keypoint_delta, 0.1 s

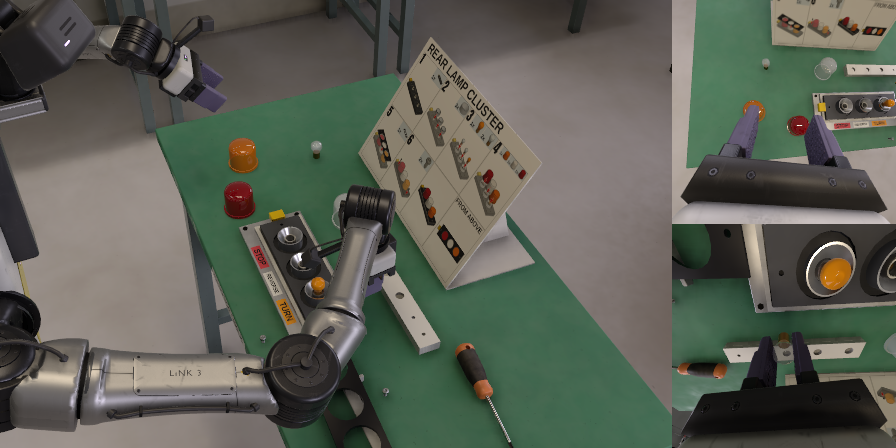R 65 1069 943, 0 100 1, -50 0 86, 22. L -220 917 1284, 71 69 14, 20 0 -98, 58. Base. Camera 1979, 1 70 71, 100 -1 0

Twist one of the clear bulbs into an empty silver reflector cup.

R463498542495500508503500490 L500500500 B500500500
